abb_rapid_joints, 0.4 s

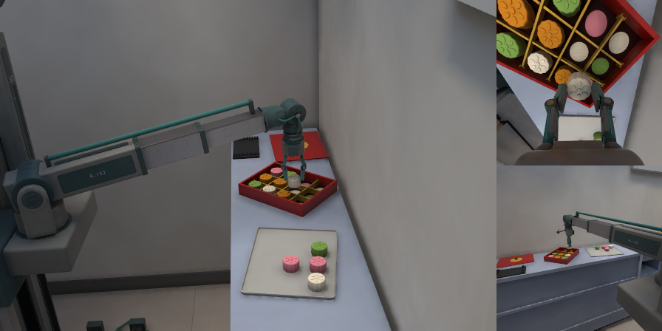R joints -16 96 174 174 0 -97 112, 821 219 104, 0 -1 -100, 99 -11 0, 42. Torso joints 600. Base. Camera 670 -1399 938, 0 90 -44, 100 -3 -6
MoveAbsJ [-15.9,96.5,173.7,173.8,-0.2,-96.8,112.4], vmax, fine, tool0;
g_MoveTo 42.4;
Set_torso [600.0];
Set_base [0.0,0.0,0.0];

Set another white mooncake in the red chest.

MoveAbsJ [-18.8,95.3,182.5,182.5,0.0,-95.5,115.3], vmax, fine, tool0;
g_MoveTo 40.6;
Set_base [0.0,-0.3,0.0];
